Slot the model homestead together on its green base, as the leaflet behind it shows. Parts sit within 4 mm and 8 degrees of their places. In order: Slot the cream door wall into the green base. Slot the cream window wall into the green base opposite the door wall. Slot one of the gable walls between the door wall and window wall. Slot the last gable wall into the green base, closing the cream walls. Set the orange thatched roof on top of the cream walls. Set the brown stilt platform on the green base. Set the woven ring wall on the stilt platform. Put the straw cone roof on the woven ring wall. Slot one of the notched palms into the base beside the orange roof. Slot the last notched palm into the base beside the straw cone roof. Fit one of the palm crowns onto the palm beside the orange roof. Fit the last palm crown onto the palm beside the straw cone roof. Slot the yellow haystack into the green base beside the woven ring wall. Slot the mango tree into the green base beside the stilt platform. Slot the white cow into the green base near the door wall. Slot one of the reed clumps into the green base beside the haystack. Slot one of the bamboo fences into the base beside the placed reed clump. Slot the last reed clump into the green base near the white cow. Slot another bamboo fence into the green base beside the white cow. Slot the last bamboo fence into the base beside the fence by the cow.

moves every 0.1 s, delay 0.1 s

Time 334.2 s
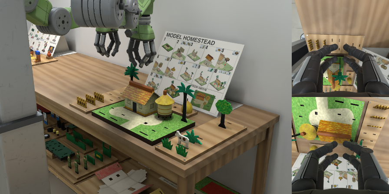C520 R497586569495600500418496558012t518486647i518514647m482514646r482486647e482530493 L460587616500600500573500569012t518514647i518486647m482486647r482514647e420544552

R516508463498481502500e501512477
R514509466499481502500
R513511468499481502500
R513510470499481502500
R513511471499481502500
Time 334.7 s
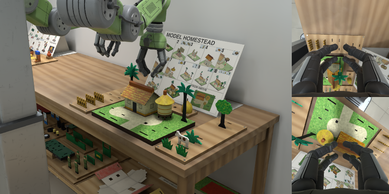C520 R506591549492600497404493526012t518486647i518514647m482514646r482486647e482536480 L460587616500600500573500569012t518514647i518486647m482486647r482514647e420544552

R513511472499482503500
R513511473499482503500
R514512473499481502500
R514513473500481503500
R515513473500482503500
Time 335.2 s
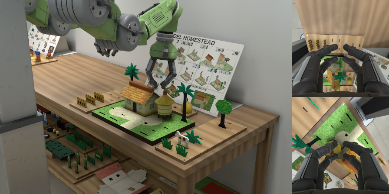C520 R513597535489599492401488492012t518486647i518514647m482514646r482486647e482540473 L460587616500600500573500569012t518514647i518486647m482486647r482514647e420544552

R517513472500482503500
R518514471500481503500
R520516469500481503500
R522518467500482503500
R525521465500482504500
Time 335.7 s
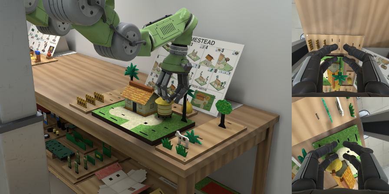C520 R523605519486598488411482459012t518486647i518514647m482514646r482486647e482545468 L460587616500600500573500569012t518514647i518486647m482486647r482514647e420545552

R527524463500483504500
R527527464501485503500
R524529467501488501500
R516529477500493500500
R508526488
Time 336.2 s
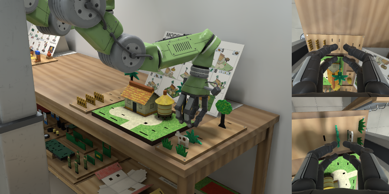C520 R536619501482597485428477435012t518486647i518514647m482514646r482486647e485552466 L460587616500600500573500569012t518514647i518486647m482486647r482514647e420545552

R502521496
R499516499
R499508500
hold
hold
